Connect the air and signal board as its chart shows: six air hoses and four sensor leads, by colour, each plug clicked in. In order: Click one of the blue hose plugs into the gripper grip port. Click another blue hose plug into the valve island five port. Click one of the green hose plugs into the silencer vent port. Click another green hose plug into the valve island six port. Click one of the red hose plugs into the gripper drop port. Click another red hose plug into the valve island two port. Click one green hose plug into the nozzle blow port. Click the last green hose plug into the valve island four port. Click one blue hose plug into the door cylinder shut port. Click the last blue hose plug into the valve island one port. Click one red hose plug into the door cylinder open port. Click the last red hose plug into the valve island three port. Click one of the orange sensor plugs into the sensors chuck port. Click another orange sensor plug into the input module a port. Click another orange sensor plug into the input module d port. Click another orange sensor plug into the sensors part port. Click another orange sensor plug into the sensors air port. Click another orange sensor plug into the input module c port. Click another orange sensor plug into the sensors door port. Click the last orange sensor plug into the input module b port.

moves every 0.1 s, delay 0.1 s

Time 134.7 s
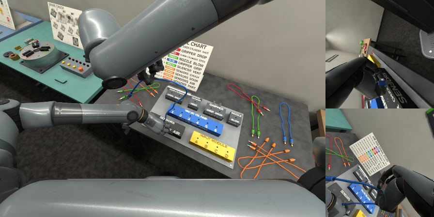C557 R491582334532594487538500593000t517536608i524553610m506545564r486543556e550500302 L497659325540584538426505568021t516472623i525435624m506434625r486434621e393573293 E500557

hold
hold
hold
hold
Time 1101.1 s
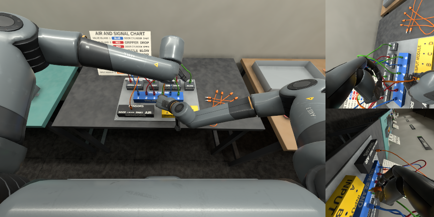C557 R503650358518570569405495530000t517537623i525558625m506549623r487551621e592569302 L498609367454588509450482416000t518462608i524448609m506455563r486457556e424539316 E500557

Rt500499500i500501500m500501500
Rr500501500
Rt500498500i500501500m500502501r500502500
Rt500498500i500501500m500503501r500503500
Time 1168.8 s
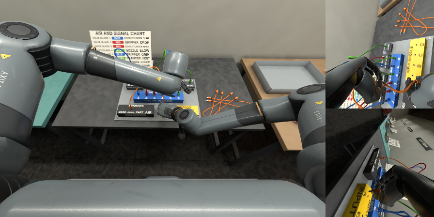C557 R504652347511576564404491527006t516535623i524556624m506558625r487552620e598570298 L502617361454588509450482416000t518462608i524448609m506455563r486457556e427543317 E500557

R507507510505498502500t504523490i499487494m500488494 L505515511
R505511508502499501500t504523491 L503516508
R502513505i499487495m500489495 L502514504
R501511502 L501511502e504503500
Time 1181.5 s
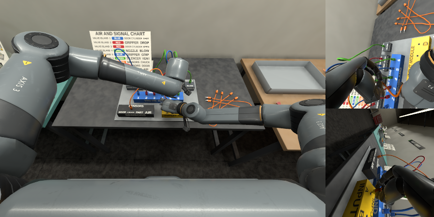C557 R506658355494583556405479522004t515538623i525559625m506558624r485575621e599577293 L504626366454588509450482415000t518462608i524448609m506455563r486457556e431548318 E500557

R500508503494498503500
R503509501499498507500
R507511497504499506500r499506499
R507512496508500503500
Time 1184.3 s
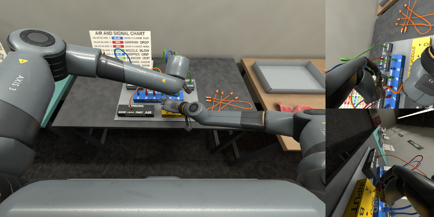C557 R507657354493583556405478521003t515541621i525562625m506558624r484581621e602581287 L504623365454588509450482416000t518462608i524448609m506455563r486457556e431547317 E500557

R495489488500503494500e493469523 L497490493
R493493483501505491500e487469526 L497492491
R493499480501506489500e483477524 L497495491
R494504479500505488500 L497498492
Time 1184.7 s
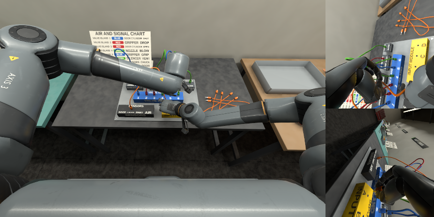C557 R505653349505582557404487526003t515541621i525562625m506558624r484581621e599570296 L503619362454588509450482416000t518462608i524448609m506455563r486457556e429545317 E500557

R495508482500504491500 L498502494
R497510487500502494500 L499504496
R499510492500501497500 L500505498
R499508497 L501504500
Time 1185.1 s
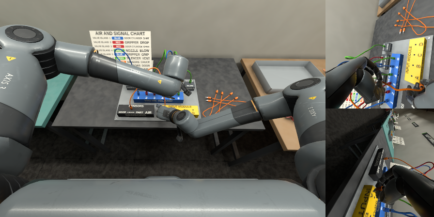C557 R504657342517581556405499531003t515541621i525562625m506558624r484581621e593567302 L502620360454588509450482416000t518462608i524448609m506455563r486457556e427545317 E500557

R499505498 L501503501
L500501500
hold
hold
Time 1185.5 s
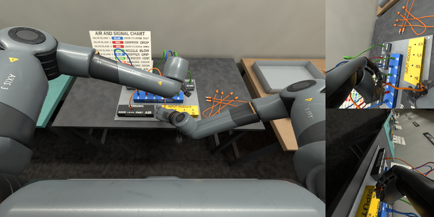C557 R503658341517581556405499531003t515541621i525562625m506558625r484581621e592569301 L502621360454588509450482416000t518462608i524448609m506455563r486457556e427545317 E500557

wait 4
Rt502512495i499494498m500492496
Rt500502500i500499500m500499500
Rt500499500i500501500m500501500r500501500
Rt500499500i500501500m500501500r500502500
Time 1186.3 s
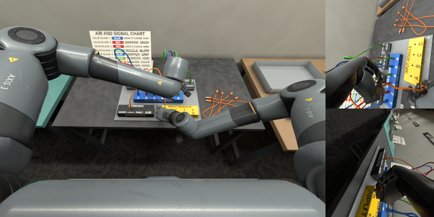C557 R503658341517581556405499531004t515540622i525562625m506559625r484581621e592569302 L502621360454588509450482415000t518462608i524448609m506455563r486457556e427545317 E500557

Rt500498499i500502499m500502499r500503500
Rt500498500i500502500m500502499r500504500
Rt501492501i501506500m500507499r500505500
Rt502489501m500508499r500503500
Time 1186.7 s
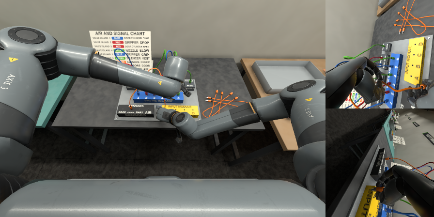C557 R503658341517581556405499531010t515537622i525565624m506562625r484584621e592569301 L502621360454588509450482415000t518462608i524448609m506455563r486457556e427545317 E500557

Rt502491501i500503500m500505500r500500501
Rt501495501i500498500r500497500
Rm500499501r500496500
Rm500499500r500496500
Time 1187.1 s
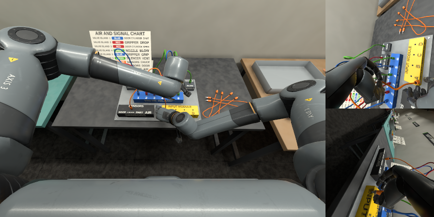C557 R503658341517581556405499531025t517527623i526569625m506568624r484586621e592569302 L502621360454588509450482415000t518462608i524448609m506455563r486457556e427545317 E500557

Rr500496500
Rt500499500r500495500
R500499500r500495500
R499496498r500495500
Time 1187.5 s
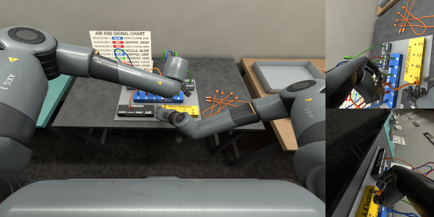C557 R503658341517581556405499531024t517527624i525567625m506567624r484581621e592569302 L502621360454588509450482415000t518462608i524448609m506455563r486457556e427545317 E500557

R499493497r500495500
R499492496r500495500
R499493497r500495500
Rr500496500
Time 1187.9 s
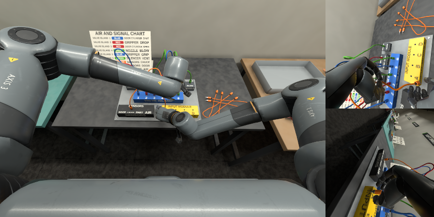C557 R503656340517581556405499531025t516526623i525567625m506567624r485575621e593568302 L502621360454588509450482415000t518462608i524448609m506455563r486457556e427545317 E500557

Rr500496500
Rr500496500
hold
hold
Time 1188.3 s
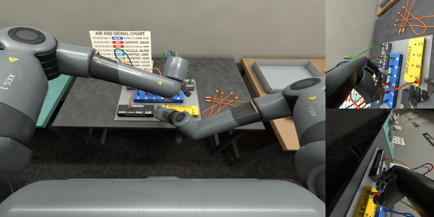C557 R503655340517581556405499531025t516526623i525567625m506567624r485569621e593567302 L502621360454588509450482416000t518462608i524448609m506455563r486457556e427545317 E500557

R499500504504500498500 L500502500
R498500508507501497500 L500504500
R498500506505501498500 L500504500
R499500503502500499500
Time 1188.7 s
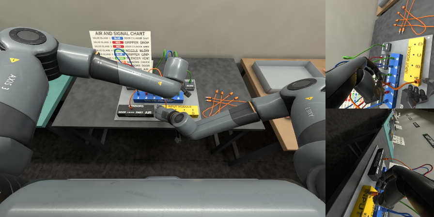C557 R502655342520578560405500532025t516526623i525567625m506567624r486568621e592569302 L502622360454588509450482415000t518462608i524448609m506455563r486457556e428546317 E500557

hold
R500499499
Re497496503
hold
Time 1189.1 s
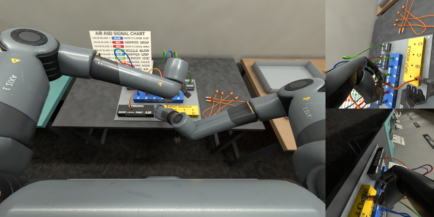C557 R502655342520576561405500532025t516526623i525567625m506567624r486568621e591569302 L502622360454588509450482416000t518462608i524448609m506455563r486457556e428546317 E500557

hold
hold
R500500500
hold
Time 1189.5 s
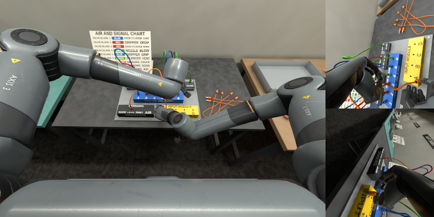C557 R502655342520576561405500532025t516526623i525567625m506567624r486568621e591568303 L502622360454588509450482416000t518462608i524448609m506455563r486457556e428546317 E500557

hold
hold
R500500500
R502503502500500498500
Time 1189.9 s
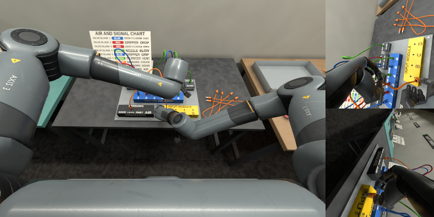C557 R502655343520576561405500532025t516526623i525567625m506567624r486568621e591568303 L502622360454588509450482415000t518462608i524448609m506455563r486457556e428546317 E500557

R504507505500500497500
R505508506500500497500
R505508506499500497500
R504507505499500497500
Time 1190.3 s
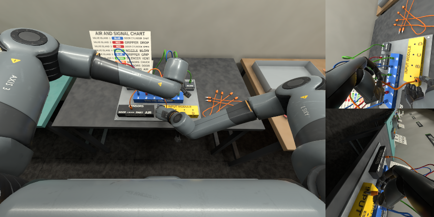C557 R504657344523576561405503532025t516526623i525567625m506567624r486568621e590568304 L502622360454588509450482415000t518462608i524448609m506455563r486457556e428546317 E500557

R504505504500500498500
hold
hold
hold
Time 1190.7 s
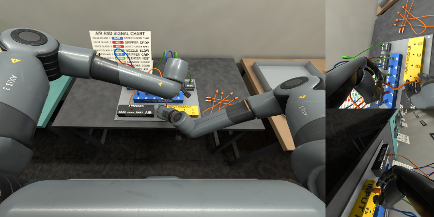C557 R505660346525575561405506531025t516526623i525567625m506567624r486568621e589569304 L502622360454588509450482415000t518462608i524448609m506455563r486457556e428546317 E500557

Rt500504500i500495500m500495500r500495500
hold
Rt500504500i499495500r500495500
Rt500504500i499494500m500495500r500495500
Rt500504500i499495500m500495500r500495500
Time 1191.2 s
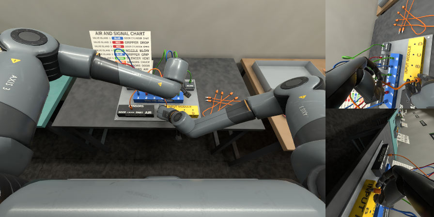C557 R505660346525575561405506531017t517530623i525562625m506563624r486563621e589569304 L502622360454588509450482415000t518462608i524448609m506455563r486457556e428546317 E500557

Rt500504500i499494500m500495500r500495500
Rt500504500i499494500m500495500r500495500
Rt500499500i499494500m500501500r500495500
Rt502514496i499492497m500496498r501494500
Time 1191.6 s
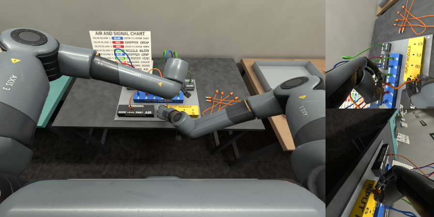C557 R505660346525575561405506531009t517532624i524557625m506558625r487557621e589569304 L502622360454588509450482415000t518462608i524448609m506455563r486457556e428546317 E500557

Rt504528488i499486493m500493496
Rt505534484i499484491m500490495
Rt504526489i499487493m500492496
Ri499485493m500489495r500499500
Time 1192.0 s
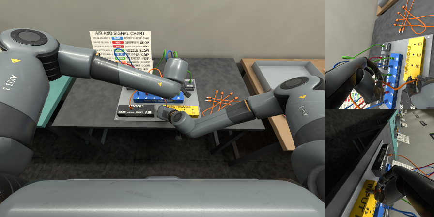C557 R505660346525575561405506531005t516536623i524555625m506559625r487552621e589569304 L502622360454588509450482415000t518462608i524448609m506455563r486457556e428546317 E500557

hold
Ri499485494
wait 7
Rt502512496i499492497m500494498
Rt499500500i500499500m500499500
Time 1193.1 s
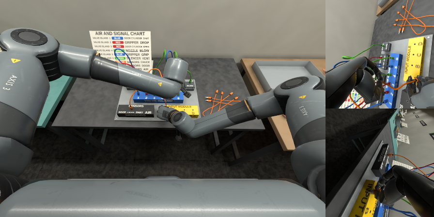C557 R505659346525575561405506531005t516536623i524555625m506560625r487551621e589569304 L502622360454588509450482415000t518462608i524448609m506455563r486457556e428546317 E500557

Rt500499500i500501500m500501500r500501500
Rt500499500i500502500m500502500r500502500
Rt501499500i500502500m500502500r500503500
Rt500498500i500503500m500503500r500504500
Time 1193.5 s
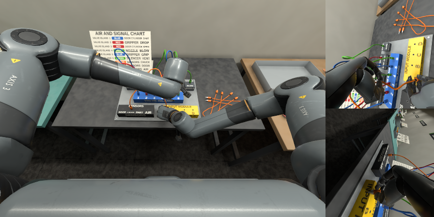C557 R505659346525575561405506531009t516533623i524557625m506561625r487552621e589569304 L502622360454588509450482415000t518462608i524448609m506455563r486457556e428546317 E500557

Rt501493500i501510500m500506499r499511500
Ri501509500m500504499
Rt501496501i501506500r499509500
Rr499506500
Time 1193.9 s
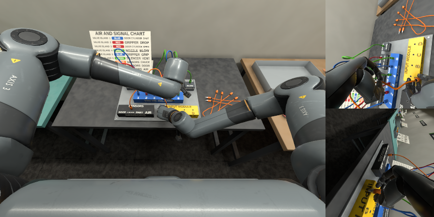C557 R505659346525575561405506531021t517528623i525564625m506566625r486561621e589569304 L502622360454588509450482415000t518462608i524448609m506455563r486457556e428546317 E500557

Rm500499500
Rt500501500r500502500
R500501500
hold
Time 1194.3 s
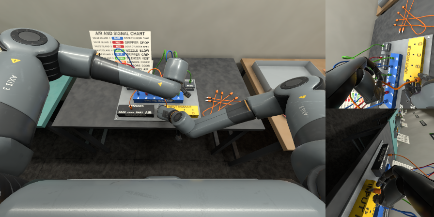C557 R505660346525575561405506531022t517527624i525566625m506566625r486566621e589569304 L502622360454588509450482415000t518462608i524448609m506455563r486457556e428546317 E500557

R500501501
hold
hold
hold
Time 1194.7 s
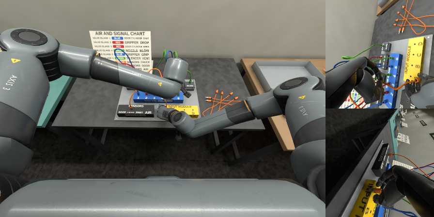C557 R505660346525575561405506531022t517528624i525566625m506566625r486567621e589569304 L502622360454588509450482415000t518462608i524448609m506455563r486457556e428546317 E500557

hold
Rt500506500i499494500m500495500r500495500
hold
Ri499494500m500495500r500495500
Rt500505500i499494500m500495500r500494500
Rt500505500i499494500m500495500r500495500
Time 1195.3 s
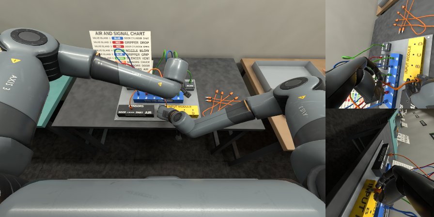C557 R505660346525575561405506531012t517533624i525561625m506561625r486562621e589569304 L502622360454588509450482415000t518462608i524448609m506455563r486457556e428546317 E500557

Rt500500499i500499500m500497500r501494500
Rt501515495i499492497m500497498r500495500
Rt503529487i499485493m500493496
Rt505538480i498479489m500490494
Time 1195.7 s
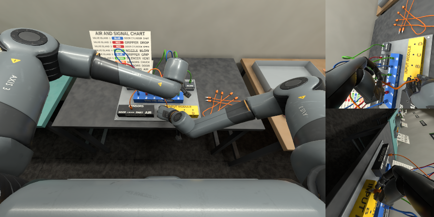C557 R505660346525575561405506531009t517533624i524558625m506559625r487555621e589569304 L502622360454588509450482415000t518462608i524448609m506455563r486457556e428546317 E500557

Rt506536482
Ri498478490m500487494r500499500
hold
R500500500t508533483
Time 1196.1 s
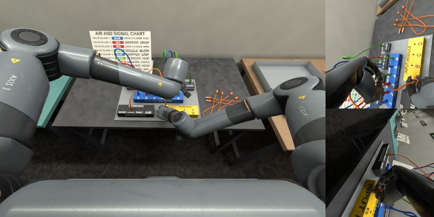C557 R505660346525575561405506531005t515537622i524558624m506560625r487553621e589569304 L502622360454588509450482415000t518462608i524448609m506455563r486457556e428546317 E500557

hold
hold
hold
hold
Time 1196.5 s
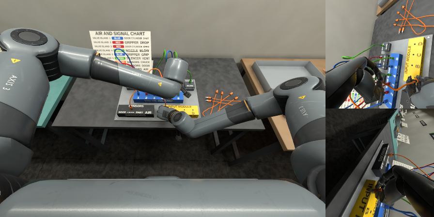C557 R505660346525575561405506531005t515537622i524558625m506560625r487553621e589569304 L502622360454588509450482415000t518462608i524448609m506455563r486457556e428546317 E500557

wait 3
R500492499t508533483m500485493 L500493500
R500485499501499501500 L500487499e498489499
R500484499501498503500e509491497 L501487500
R501486498501498506500e511494493 L501490500e500494499
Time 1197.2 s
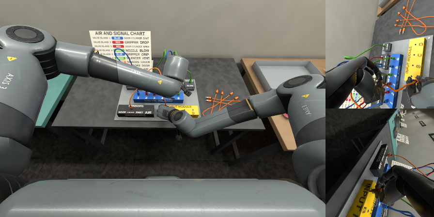C557 R505656346524575561405505531005t516537623i524558625m506560625r487553621e591566304 L502618360454588509450482416000t518462608i524448609m506455563r486457556e427543317 E500557

R501489500502497509500e515499489 L501492502
R502495501503495510500 L501498503
R503498505503495510500 L503500507
R505503507502496508500 L504505508
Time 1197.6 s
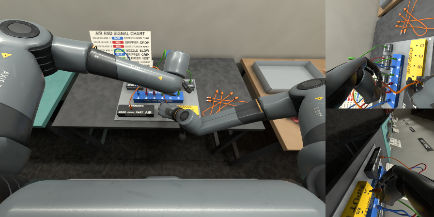C557 R505652346512575565404493526005t516537623i524558625m506560625r487553621e597567299 L503616361454588509450482415000t518462608i524448609m506455563r486457556e428542317 E500557

R505507509502498505500 L504509509
R504509508501499503500 L503512509
R503511506 L502513507
R501511503 L501512503
